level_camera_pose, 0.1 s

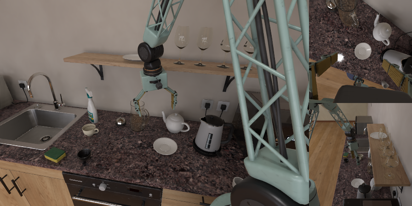R 33 433 727, 13 98 14, 97 -16 19, 176. Base. Camera 714, 2 46 89, 100 -5 0
R508608432513598514597484519176 B500500500

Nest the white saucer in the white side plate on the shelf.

R514618432509599508599491507176
